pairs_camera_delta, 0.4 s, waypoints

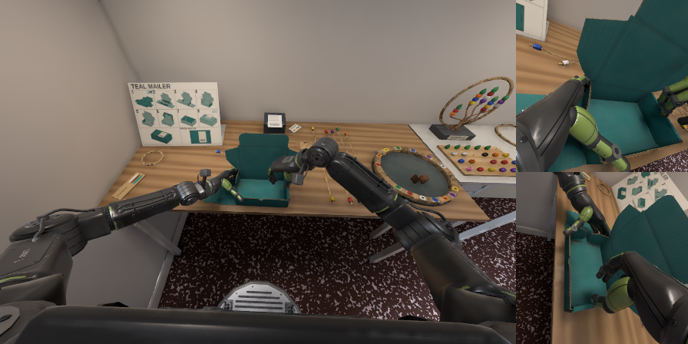R 82 41 638, 2 66 75, -82 -42 39, 31, tips 15 24 125, 23 70 125, 6 70 126, -10 40 66, -21 39 60. L -58 52 700, 87 33 36, 3 70 -71, 96, tips 25 35 108, 21 -127 110, 4 -126 112, -12 -127 109, -28 -117 93. Base. Head 2 50. Camera 1417, 0 -64 -77

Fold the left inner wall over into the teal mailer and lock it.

R: position x=-19 y=+8 z=-5 rotation rx=+0.3 ry=+10.6 rz=+14.6 grip=-1 thumb thumb_x=+0 thumb_y=+0 thumb_z=+0 index index_x=+0 index_y=+0 index_z=+0 middle middle_x=+0 middle_y=+0 middle_z=+0 ring ring_x=+0 ring_y=-1 ring_z=-1 little little_x=-1 little_y=+1 little_z=-1 | L: position x=-1 y=+5 z=+7 rotation rx=+1.2 ry=-0.5 rz=+0.3 thumb thumb_x=-10 thumb_y=-4 thumb_z=+3 index index_x=+0 index_y=+1 index_z=+1 middle middle_x=+0 middle_y=+0 middle_z=-1 ring ring_x=+0 ring_y=+0 ring_z=+0 little little_x=+0 little_y=-2 little_z=-1 | base forward=-1 left=+0 turn_left=+0.0
